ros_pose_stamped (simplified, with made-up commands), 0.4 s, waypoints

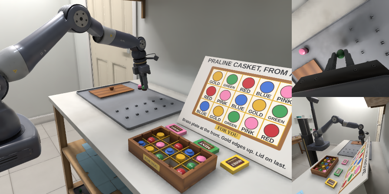R 734 16 75, 18 -5 -98, -32 -95 -1, 27. Base. Camera 9 -754 393, 65 68 -34, 72 -69 1
pose: {position: {x: 0.7343, y: 0.0164, z: 0.0749}, orientation: {x: 0.982, y: -0.162, z: 0.093, w: 0.012}}
gripper: {position: 0.0269}
base: {forward: 0.0000, left: 0.0000, turn_left: 0.000}

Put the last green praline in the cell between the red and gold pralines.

pose: {position: {x: 0.6513, y: -0.1099, z: 0.0817}, orientation: {x: 0.986, y: -0.141, z: 0.091, w: 0.012}}
gripper: {position: 0.0239}
base: {forward: 0.0001, left: 0.0002, turn_left: 0.000}
